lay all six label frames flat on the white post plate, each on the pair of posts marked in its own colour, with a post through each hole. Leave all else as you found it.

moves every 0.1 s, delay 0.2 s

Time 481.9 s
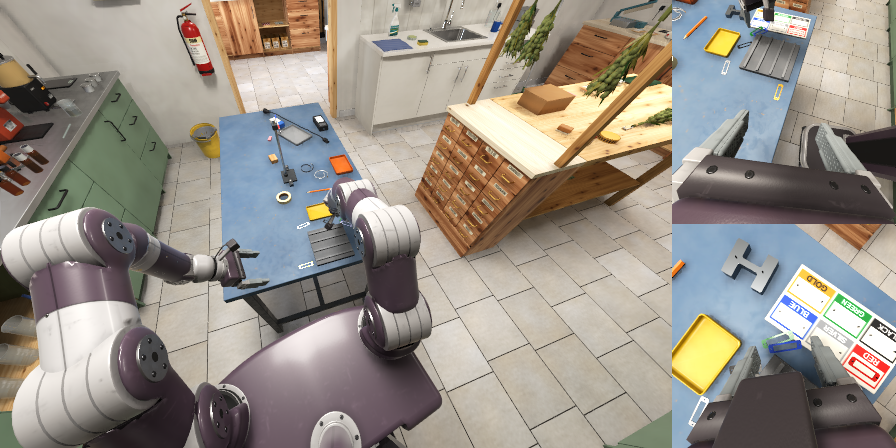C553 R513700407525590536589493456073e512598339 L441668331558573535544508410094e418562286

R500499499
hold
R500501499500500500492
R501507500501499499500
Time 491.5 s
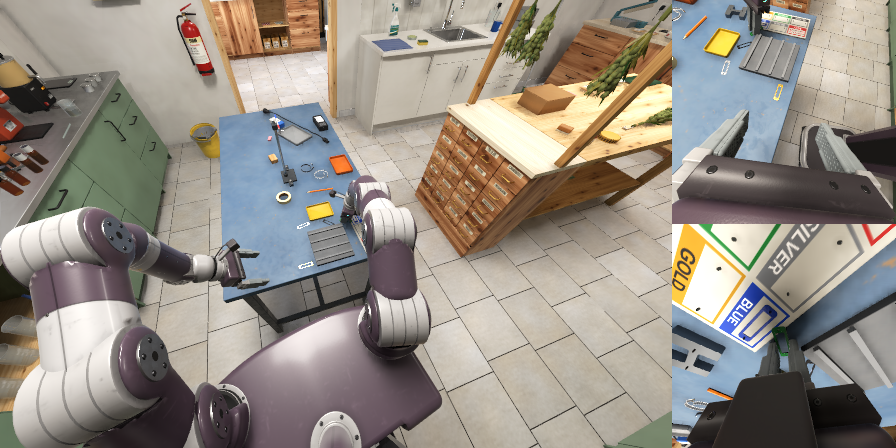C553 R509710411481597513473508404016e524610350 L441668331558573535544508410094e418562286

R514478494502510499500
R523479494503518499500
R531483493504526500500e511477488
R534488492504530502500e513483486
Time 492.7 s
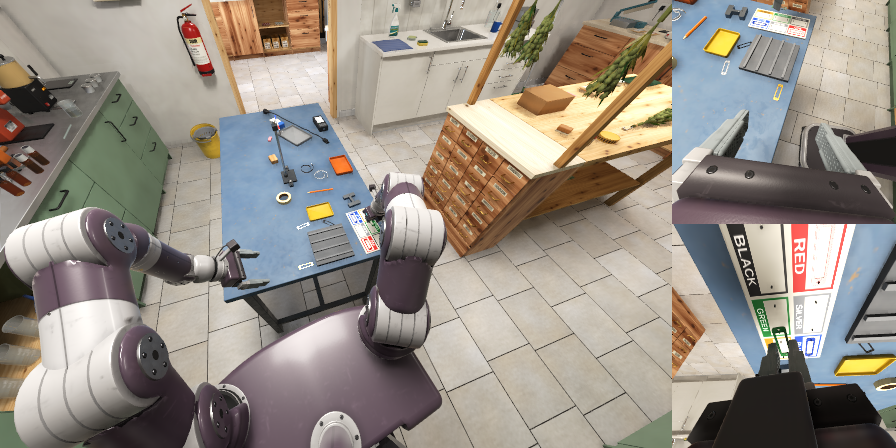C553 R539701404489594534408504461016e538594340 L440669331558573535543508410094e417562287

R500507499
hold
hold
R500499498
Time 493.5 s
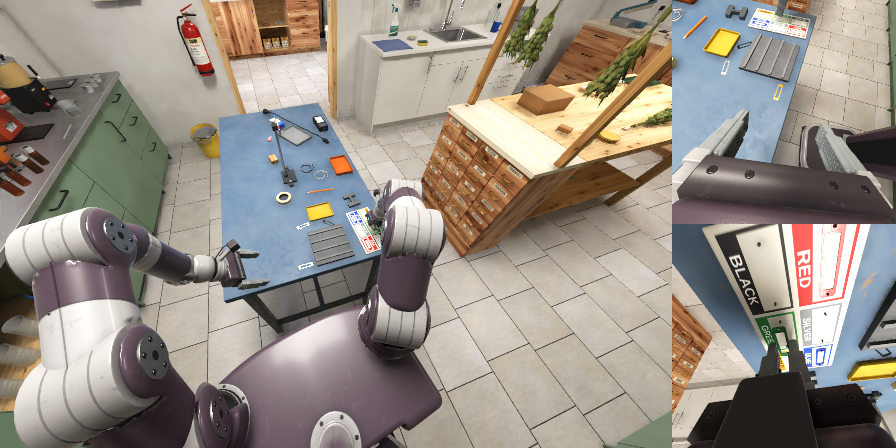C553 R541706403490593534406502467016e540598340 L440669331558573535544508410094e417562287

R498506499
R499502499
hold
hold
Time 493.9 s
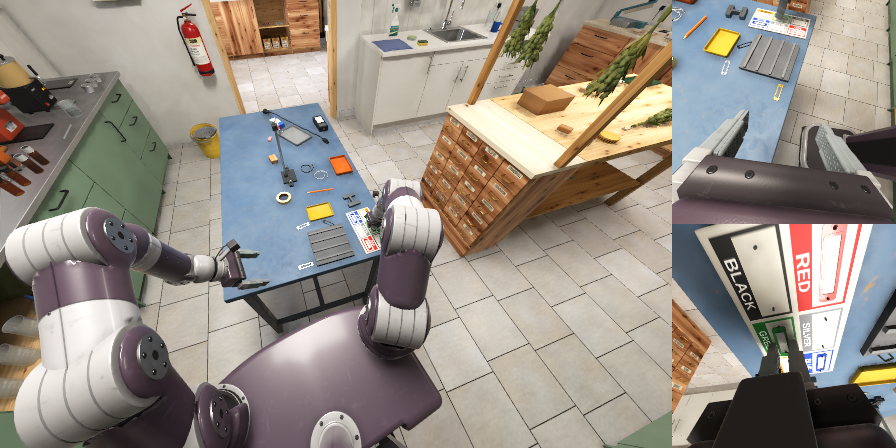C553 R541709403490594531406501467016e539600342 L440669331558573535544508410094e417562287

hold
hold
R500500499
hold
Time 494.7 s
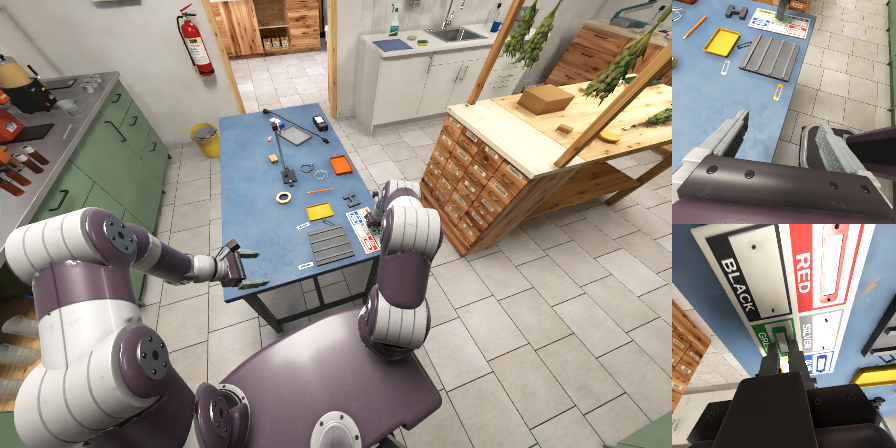C553 R541710403490594532406501467016e539601342 L440669331558573535544508410094e417562287

R500499499500500500510
R500499499500500500508
hold
hold
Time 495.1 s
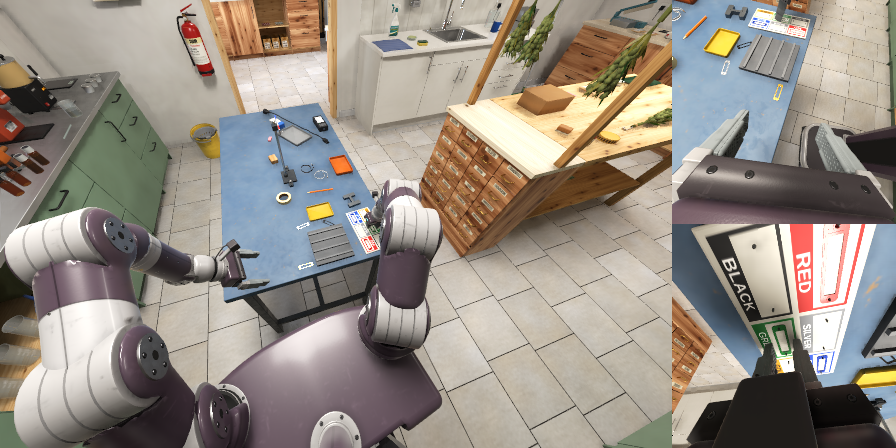C553 R541710404491594531406502467026e539600343 L440669331558573535544508410094e417562287

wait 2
R499492499
R498484499500499500500
R493478500501497499500
R486475501502494497506
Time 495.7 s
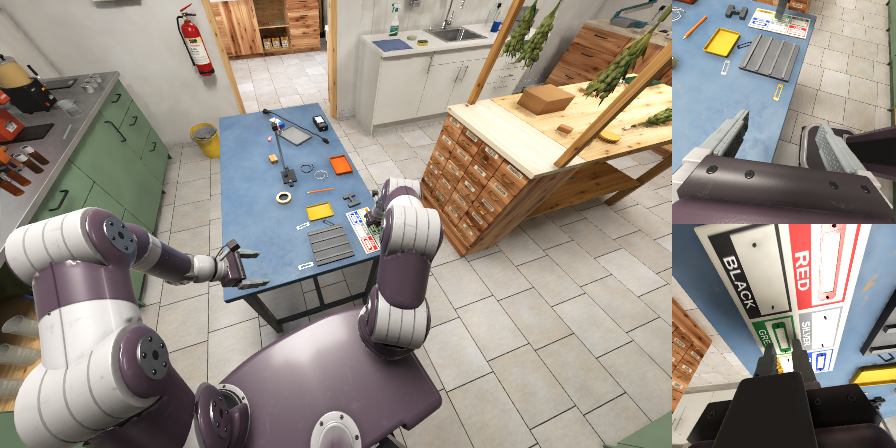C553 R541709403491594531406502467024e539599343 L440669331558573535544508410094e417562287

R474478502502490495500
R463484503502486494500
R454490504501482495500
R450495504500478496500
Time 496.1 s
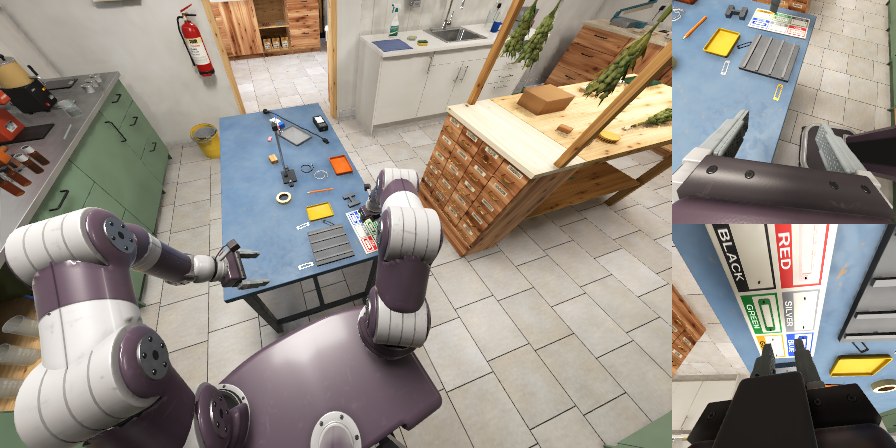C553 R532698405492594533411508456030e534591342 L440669331558573535543508410094e417562287

R448500504498476498500
R448503503496477501500
R452505502495479504500
R459506501495483505500
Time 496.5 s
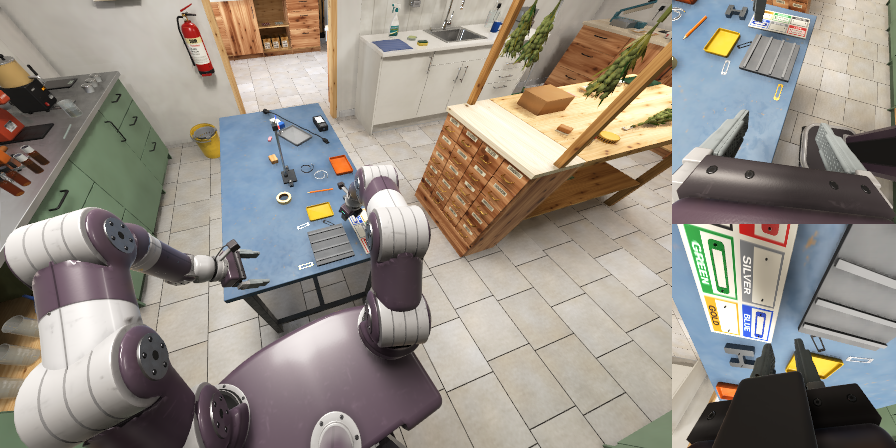C553 R510697407487595528431511429030e524590344 L441669331558573535544508410094e417562287

R469507501496488505500
R477507500498492505500
R486508500499495503500
R494508499499497502500
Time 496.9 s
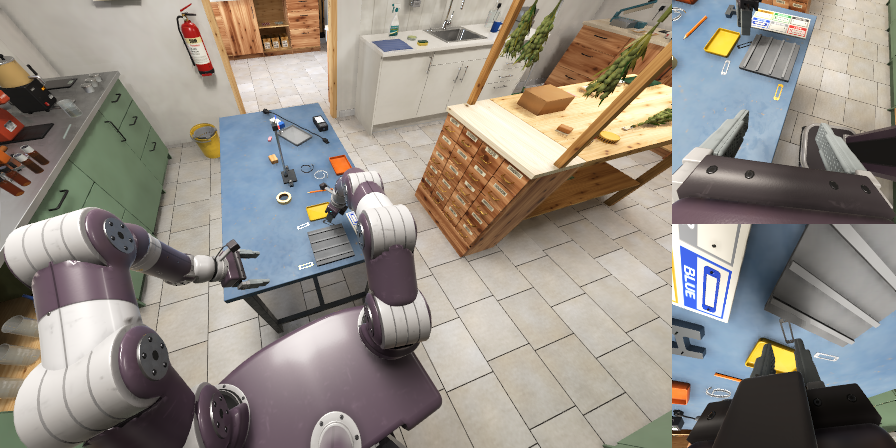C553 R494701408476596517449502414030e517598347 L441669331558573535544508410094e418562286

R498505499
hold
hold
hold
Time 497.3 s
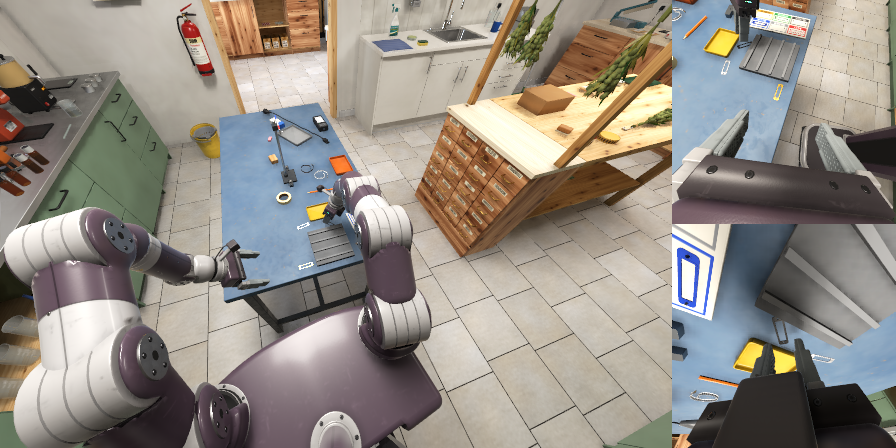C553 R491704408473595514452500412030e516603348 L441669331558573535544508410094e417562286

R500506500500500500491
R500514501
R500515501
R500512500
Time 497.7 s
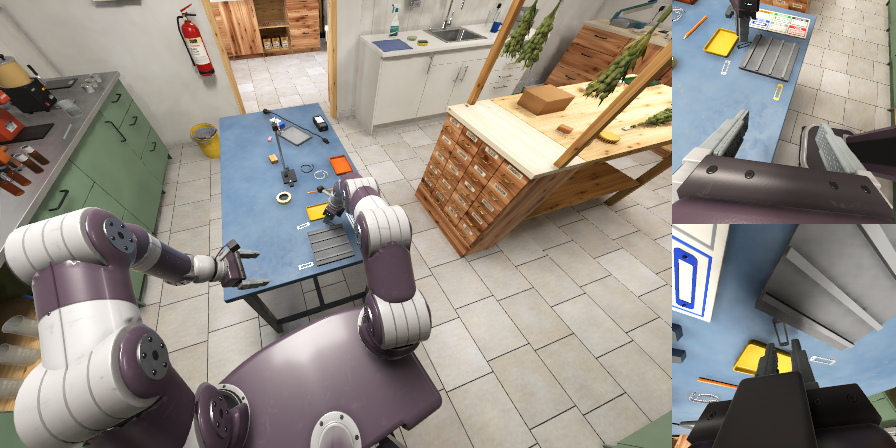C553 R491706409473595514452499412021e516604349 L441669331558573535544508410094e417562287

R500508499
R500505498
Re500507497
hold
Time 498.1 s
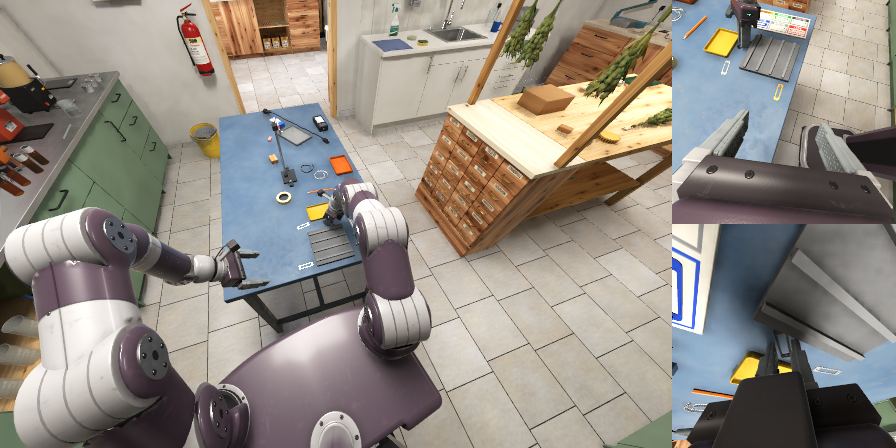C553 R491711409473595514452499412021e516610349 L441669331558573535544508410094e417562286

hold
hold
R499500499500501500492
hold
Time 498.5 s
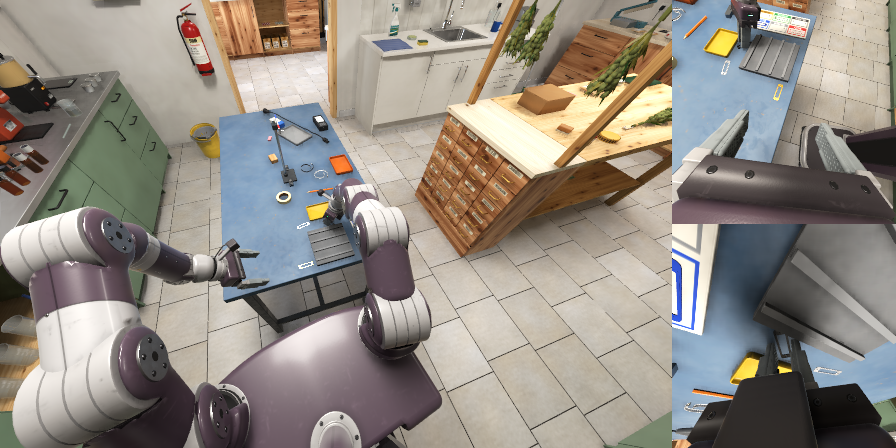C553 R491711409473595514452500412021e516610349 L441668331558573535544508410094e418562286

hold
hold
R500500498500500500496
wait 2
R500493500
R501485500
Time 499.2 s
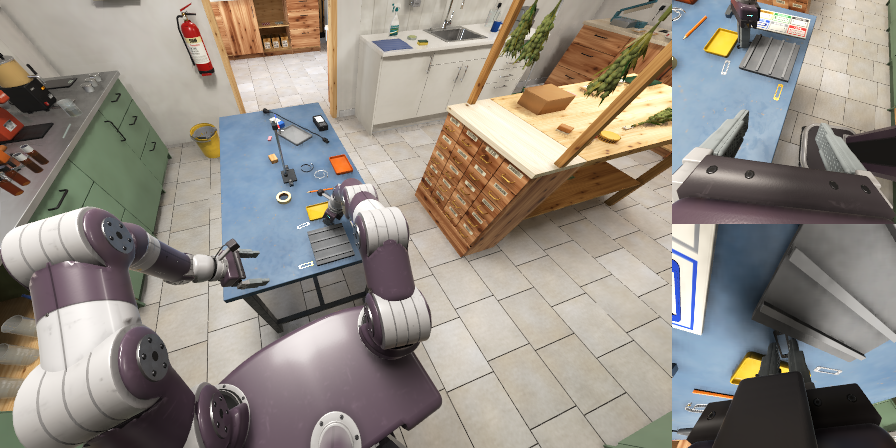C553 R491711409473595515451500413016e516610349 L441668331558573535544508410094e418562286

R506477499501501499500
R513473496501503498500
R524474491502507497500
R534478487503511495500
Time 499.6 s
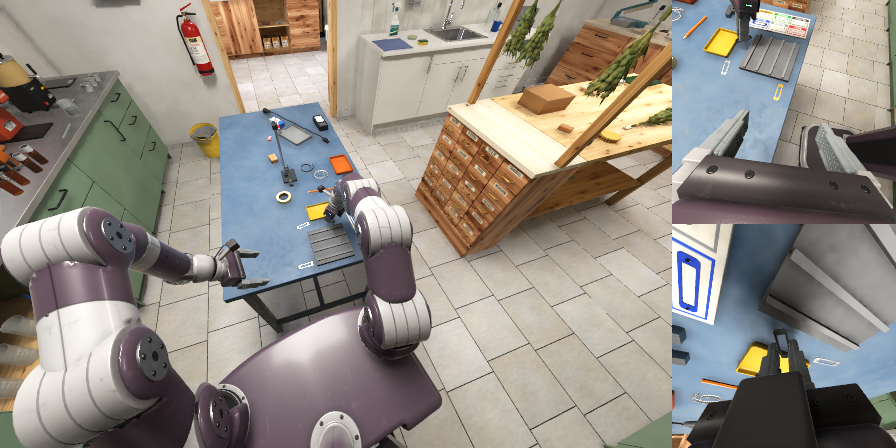C553 R493704409474595516450501413016e516605348 L441668331558573535543508410094e418562286

R542482483504514495500
R546486481505517495500
R548490479504519497500
R548493478503519499500
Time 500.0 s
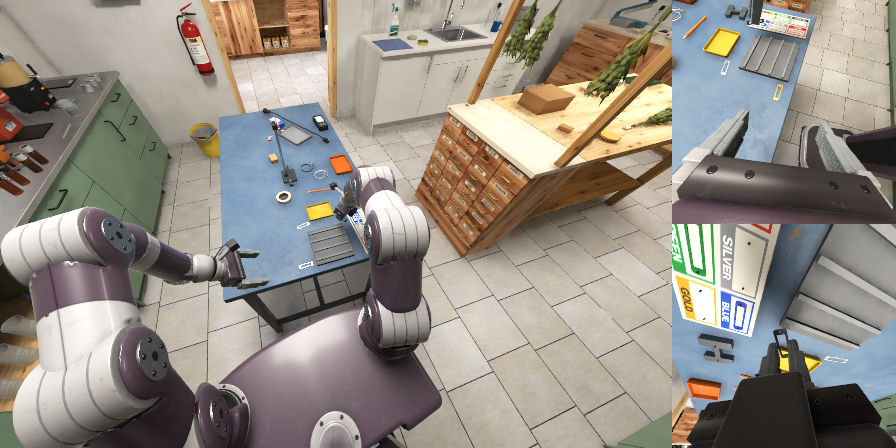C553 R508695403483595526435509424016e521590342 L441668331559573535543508410094e418562286

R548496477502518501500
R548500476500518504500
R547504476499517506500
R544509477498514506500
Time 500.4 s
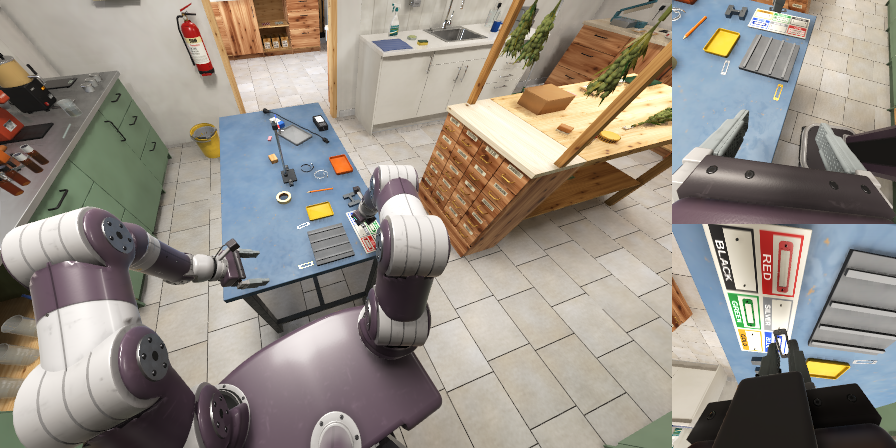C553 R529692394491594533417512446016e530583334 L441668331559573535543508410094e418562286

R535514481498511505500
R524518486498508504500
R513518491498505503500
R506516496
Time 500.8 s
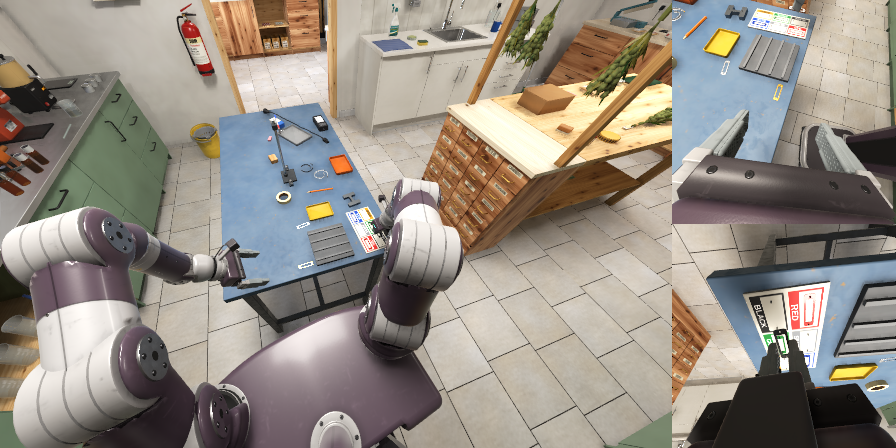C553 R544696386489594533408503461016e540586327 L440668331558573535543508410094e417562287

R502512498500501500500
R500508498
hold
hold
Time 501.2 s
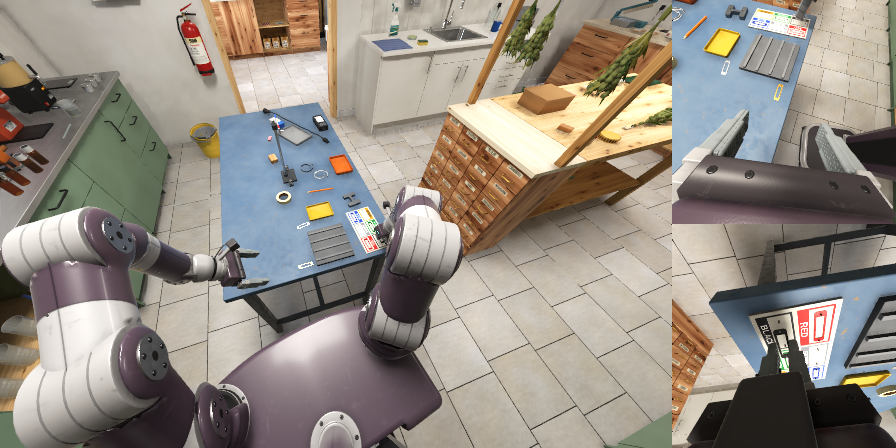C553 R548704384488594532406499466016e543592327 L440668331558573535544508410094e417562286

hold
R500499499
R500500499
R500504499498500499500
R500507499496500499500
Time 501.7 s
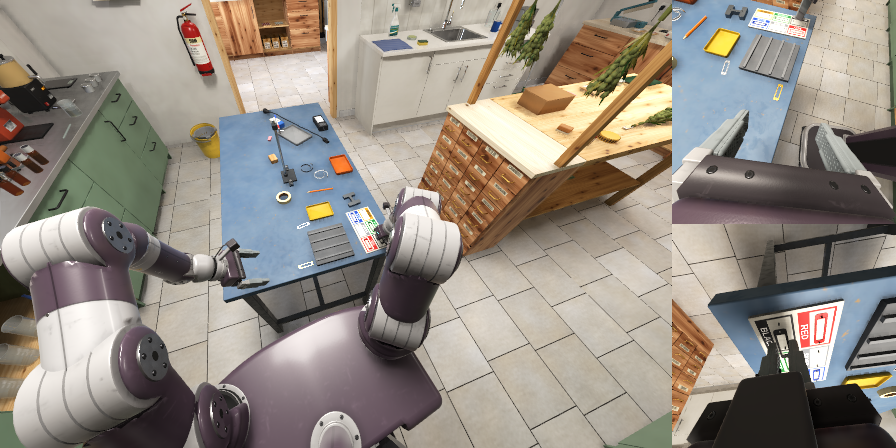C553 R548705384488594532406500466016e543593328 L440668331558573535544508410094e417562286

R500506499497500499500
R500502499
R500500499
R500499499500500500500
